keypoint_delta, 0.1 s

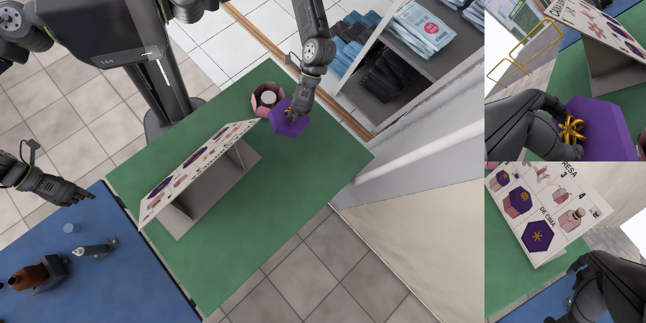R -449 689 116, 0 100 0, 91 0 -41, 45, tips 13 0 101, 13 79 102, 5 37 62, -8 34 56, -18 33 50. L 181 705 384, -1 100 0, 27 0 96, 37, tips 13 -13 104, 20 -64 105, 6 -63 105, -9 -35 47, -18 -35 43. Base. Camera 1652, 2 96 29, 100 -2 0

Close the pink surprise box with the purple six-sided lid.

R500500500496500502504500499t500500500m500500500r500500500l500500500 L487501524496500485504500514t501487498i499507499m500506499r500500500l500500500
